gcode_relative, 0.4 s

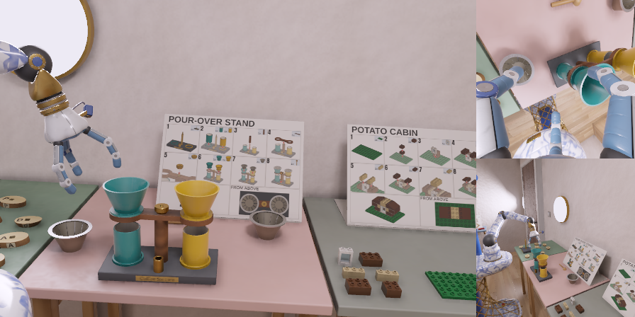R 462 -83 206, 8 -37 -93, -73 -66 20, 111, tips 0 -64 146, 55 32 147, -55 32 147. Base. Camera -418 -408 537, 95 0 -30, 1 -100 5

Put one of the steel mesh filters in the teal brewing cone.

G91 G1 X24.8 Y50.9 Z-59.0 A15.2 B3.3 C-1.3 S111.7
